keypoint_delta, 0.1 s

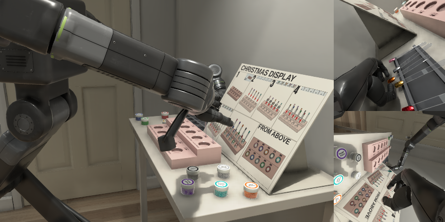R 126 189 612, 77 50 40, -47 0 89, 12, tips 15 28 124, 15 66 126, 6 44 74, -10 41 65, -22 39 59. L 238 358 1140, 3 100 -7, -36 7 93, 9, tips 17 -30 106, 18 -64 108, 6 -44 73, -10 -41 65, -22 -40 59. Base. Camera 367, 0 26 96, 100 0 0

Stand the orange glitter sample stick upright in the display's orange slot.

R500500500499500504503500496i500500500m500500500r500500500l500500500 L500504501498500504501500496t500499500i499500500m500500500r500501500l501500501 B500500500
